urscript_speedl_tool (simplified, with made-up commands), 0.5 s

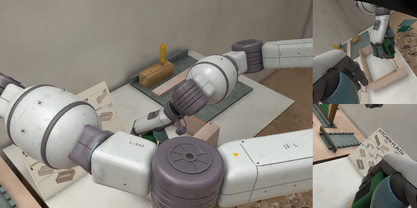R -20 807 749, 1 100 -1, -96 1 27, 35, tips 18 29 153, 34 84 154, 9 85 155. L -250 672 657, -1 100 0, -59 0 -81, 51, tips 21 -22 153, 30 -93 155, 6 -93 155. Base. Camera 1078, 0 63 77, 100 0 0

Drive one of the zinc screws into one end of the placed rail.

right: speedl(in_tool([0.001, 0.001, 0.005, 0.00, 0.00, 0.00]), a=5)
right: rq_move(212)
right: set_thumb([0.000, 0.000, 0.000])
right: set_index([0.000, 0.000, 0.000])
right: set_middle([0.000, 0.000, 0.000])
left: speedl(in_tool([0.000, 0.000, 0.000, 0.00, 0.00, 0.00]), a=5)
left: rq_move(146)
left: set_thumb([0.000, 0.000, 0.000])
left: set_index([0.000, 0.000, 0.000])
left: set_middle([0.000, 0.000, 0.000])
set_base([0.000, 0.000, 0.000])
